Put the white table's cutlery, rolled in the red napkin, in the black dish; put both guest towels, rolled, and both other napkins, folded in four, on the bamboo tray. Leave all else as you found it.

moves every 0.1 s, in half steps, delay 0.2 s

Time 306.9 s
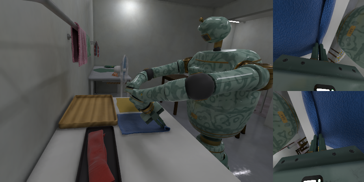C516 R532594459565575513427567483005e523541518 L540593422564575517573433516004e552526365

R501500498500500500508 L500498500500500500509
R502498501 L500500500500500500497
hold
hold
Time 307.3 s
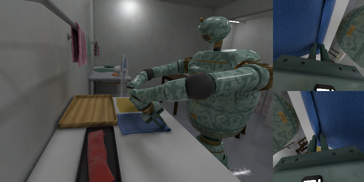C516 R532594458565575513427567483013e523541518 L540593422564575517573433516011e552526365

L503498499
hold
hold
hold
R494494499501500503500 L494494499498500504500
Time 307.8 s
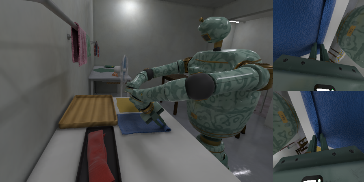C516 R532594458565575513427567483013e523541518 L540593422565574517573433516011e552526365

R486488497499500506500 L486488497496500507500
R481484494497500514500 L481484497497500514500
R481480497496500520500 L481482497496500520500
R488480498495500527500 L488480498495500527500
